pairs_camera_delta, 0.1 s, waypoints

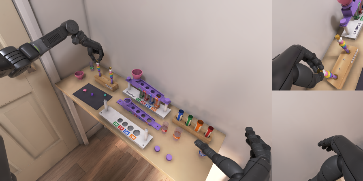R 206 113 357, -4 -44 90, 97 -24 -7, 96, tips 15 -12 123, 21 106 124, 4 106 125, -13 107 122, -28 104 102. L -234 -181 918, -2 73 68, -95 19 -24, 3, tips 15 -37 124, 24 -55 125, 6 -56 125, -9 -40 59, -21 -39 54. Base. Camera 659, 2 -73 -68

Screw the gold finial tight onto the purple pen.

R: position x=+1 y=+0 z=+0 rotation rx=+0.0 ry=+0.0 rz=+0.0 | L: position x=+0 y=+0 z=+1 rotation rx=-0.4 ry=+15.4 rz=+14.3 grip=-3 thumb thumb_x=+0 thumb_y=-10 thumb_z=-4 index index_x=-2 index_y=+6 index_z=-2 middle middle_x=+0 middle_y=+5 middle_z=-2 ring ring_x=-1 ring_y=+0 ring_z=-2 little little_x=+0 little_y=-1 little_z=-1 | base forward=-1 left=+1 turn_left=+0.0
